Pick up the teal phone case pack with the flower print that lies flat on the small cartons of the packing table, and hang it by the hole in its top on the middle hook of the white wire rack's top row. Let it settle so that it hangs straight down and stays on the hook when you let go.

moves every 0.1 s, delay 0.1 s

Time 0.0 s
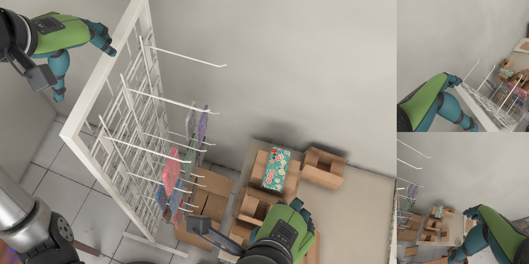C566 R530662275500600501562500578096t515488623i521606624m504606625r487607622l472604602e527660185 L452630337500600500439500421096t515512623i521394624m504394625r487393622l472396602e382646319

hold
Rm500498500
Ri498500500m500481499r500489501l500498501
Ri496500500m500456485r500458494l502476507
Ri495500500m502446462r502437467l506446496
Rm502461457r503452448l507440467
Ri498500500m502484471l505464455
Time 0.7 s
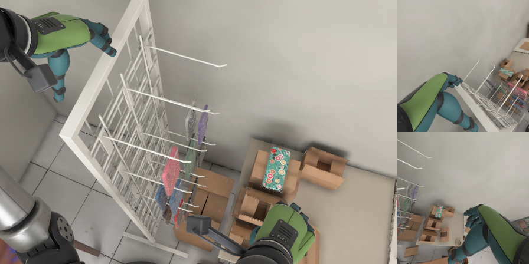C566 R530662275500600501562500578079t515488623i517606624m504559607r488560612l475574609e527660185 L452630337500600500439500421096t515512623i521394624m504394625r487393622l472396602e382646319

Rl501491467
Rm500499494l500501486
Rm500500495r500500498l500501496
R502509504501501500500r500500496l500501497
R506524510503503501500r500500498
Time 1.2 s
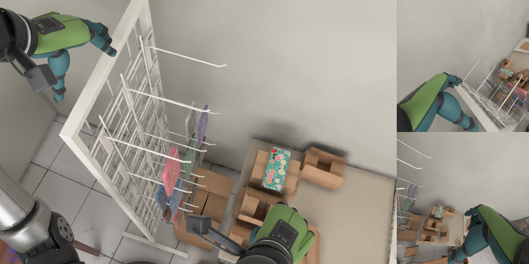C566 R530662275500600501562500578072t515488623i515606624m506543575r490540570l479538562e527660185 L452630337500600500439500421096t515512623i521394624m504394625r487393622l472396602e382646319

R510537515504505502500r500500498
R513543518505507502500
R513547520506508503500
R513548520506508503500
R514549520507509503500t500501500i500499500
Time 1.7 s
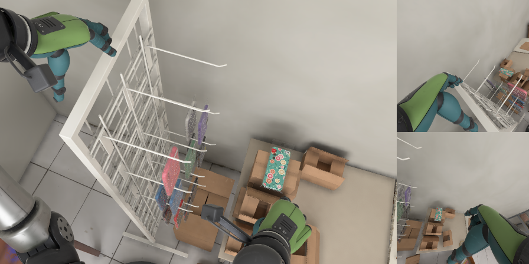C566 R535681284497600509570496571072t515488623i515606624m506543574r490540567l478539560e533668185 L452630337500600500439500421096t515512623i521394624m504394625r487393622l472396602e382646319

R514549521508509502500
R513548520508509502500t500504501i500496501r500500499e510518505
R513549520507510503500t500502501
R514549520508510503500t500499500i500501500
R514549520508510503500t500501500i500499500
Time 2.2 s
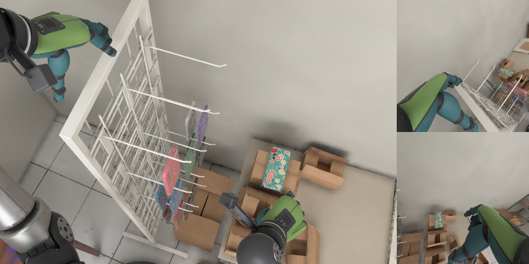C566 R542708296494597522582492557067t515491624i515602625m506543574r490540566l478539560e540679187 L452630337500600500439500421096t515512623i521394624m504394625r487393622l472396602e382646319

R514548520508510503500t500499500i500502500
R513548520508510503500t500502501i500498501
R513550520508511503500t500499500i500502500
R513549520509511503500t500502501i500498501
R513548520509511503500t500499500i500501500
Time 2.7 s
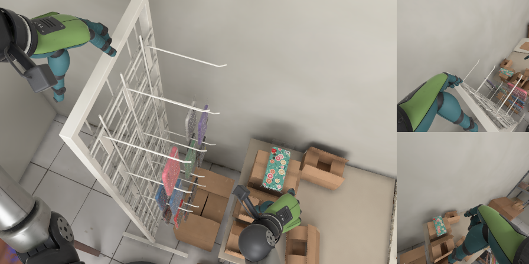C566 R550735307494593538592490539067t515491624i515603625m506543574r490540566l478539560e545693195 L452630337500600500439500421096t515512623i521394624m504394625r487393622l472396602e382646319

R512548520508510503500t499500500i499500500
R512549521508510503500t500499500i500501500
R512550521508510503500
R512548520508510503500
R512549520508510503500t500501500i500501500
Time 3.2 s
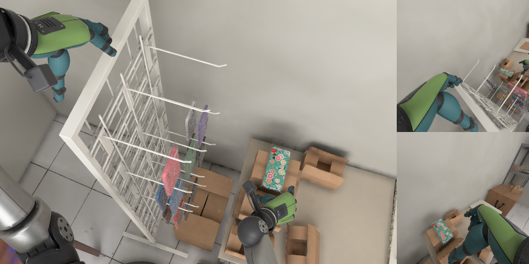C566 R557761319497585552598491519067t515490624i515602625m506543574r490540566l478539560e546712205 L452630337500600500439500421096t515512623i521394624m504394625r487393622l472396602e382646319

R512549521507510502500t500501500
R511549521507509502500i499500500
R511550521507509502500i499500500
R511549520506509502500t500501500i500499500
R509546520506507502500t500500501
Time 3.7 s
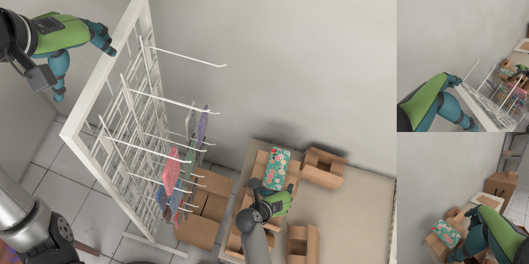C566 R563788331503578563600495501066t515491624i515603625m506543574r490540566l478539560e540733218 L452630337500600500439500421096t515512623i521394624m504394625r487393622l472396602e382646319

R508542518505506501500i501499500e475536522
R507537515503504501500i500501500e474532521
R506533513
R505521509
Ri500499500
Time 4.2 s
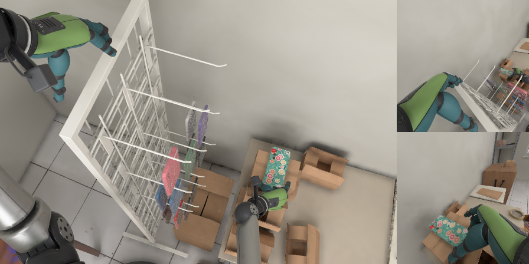C566 R567810340506573568600499492066t515491624i515603625m506543574r490540566l478539560e527750230 L452630337500600500439500421096t515512623i521394624m504394625r487393622l472396602e382646319

R501500500
hold
hold
hold
hold
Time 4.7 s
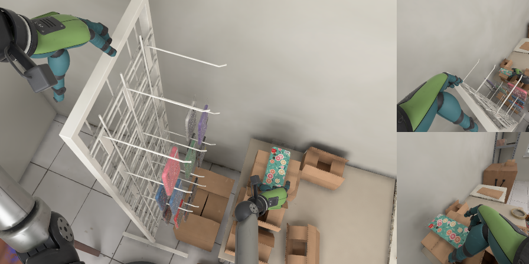C566 R568812341507573568600498492065t515492624i515602625m506543574r490540566l478539560e525751231 L452630337500600500439500421096t515512623i521394624m504394625r487393622l472396602e382646319

R503509500500501500500
R505518500
R505521500
R505520501501501499500
R503518502
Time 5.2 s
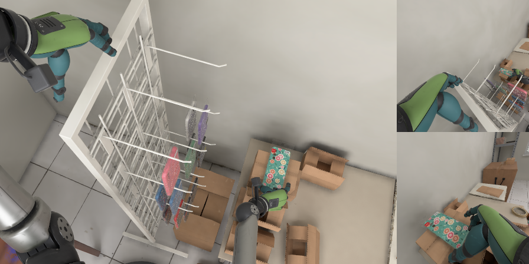C566 R570819341507573568600498491066t515492624i515602625m506543574r490540566l478539560e521754234 L452630337500600500439500421096t515512623i521394624m504394625r487393622l472396602e382646319

R502515502
R502512502
R501510501
R500505501
hold
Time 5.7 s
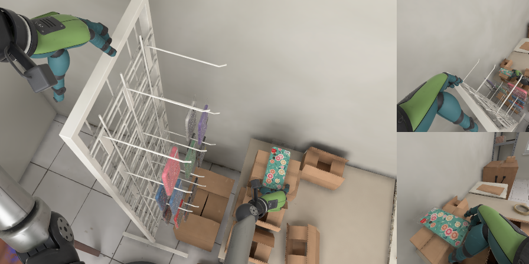C566 R571827342508573568600498491066t515492624i515602625m506543574r490540566l478539560e512758240 L452630337500600500439500421096t515512623i521394624m504394625r487393622l472396602e382646319

hold
Rt500505501i500495501
Rt500510501i500489501
Rt500513500i500486500
Rt500510500i500489500
Rt500501501i500498501
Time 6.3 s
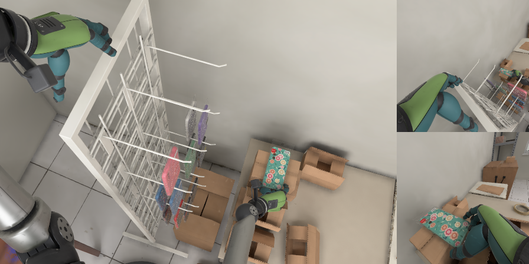C566 R571827342508573568600498491053t515500625i515592625m506543574r490540566l478539560e511758241 L452630337500600500439500421096t515512623i521394624m504394625r487393622l472396602e382646319

Rt500510502i500490502m500500498r500501498l501500498
Rt501519501i501481501m500500497r500500497
Rt501522500i502479500m500500497r500500497l501500497
Rm500500497r500500497
Rt500519500m500500497r500500497l501500498
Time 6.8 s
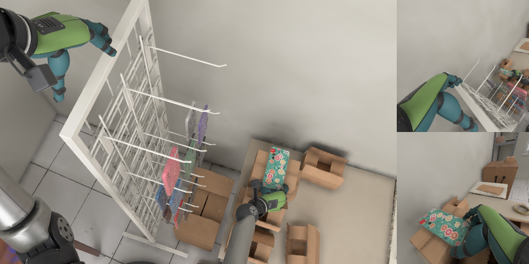C566 R571827342508573568600498490050t515502625i515591626m506543571r490540563l479539557e511758241 L452630337500600500439500421096t515512623i521394624m504394625r487393622l472396602e382646319

Rt501519500m500500497r500500497l500500498
Rm500500497r500500497l500500498
hold
Rm500500497r500501498l500501498
R500497500
